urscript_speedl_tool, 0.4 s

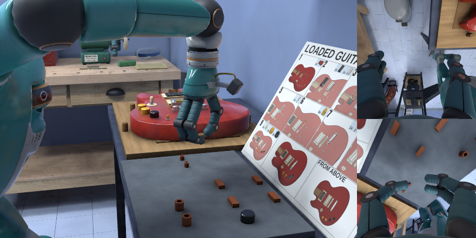R 44 274 766, 0 100 -1, -57 -1 -82, 30, tips 0 -24 129, 12 23 131, -12 23 131. L -224 183 1460, 1 100 0, 13 0 -99, 126, tips 0 75 145, 12 -74 147, -12 -74 147. Base. Camera 1209, 0 29 96, 100 0 0

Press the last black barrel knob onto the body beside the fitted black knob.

speedl(in_tool([0.191, 0.124, 0.041, 0.00, -0.01, -0.09]), a=5) # right
rq_move(195) # right
set_thumb([0.000, 0.000, 0.000]) # right
set_index([0.000, 0.000, 0.000]) # right
set_middle([0.000, 0.000, 0.000]) # right
speedl(in_tool([0.000, 0.000, 0.000, 0.00, 0.00, 0.00]), a=5) # left
rq_move(0) # left
set_thumb([0.000, 0.000, 0.000]) # left
set_index([0.000, 0.000, 0.000]) # left
set_middle([0.000, 0.000, 0.000]) # left
set_base([0.000, 0.000, 0.000])
